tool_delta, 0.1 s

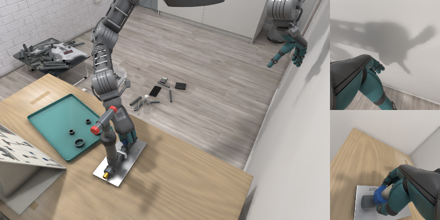R -110 689 528, 0 100 0, 55 1 -83, 39, tips 15 18 124, 24 72 125, 6 73 125, -10 40 61. L 449 450 694, -6 100 1, -97 -6 -23, 96, tips 15 12 123, 21 -106 124, 4 -106 125, -13 -107 122. Base. Camera 766, 3 71 70, 100 -5 0

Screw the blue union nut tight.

R499499502500499555485t503521495i498489498m500489497r500501498 L500500500 B500500500
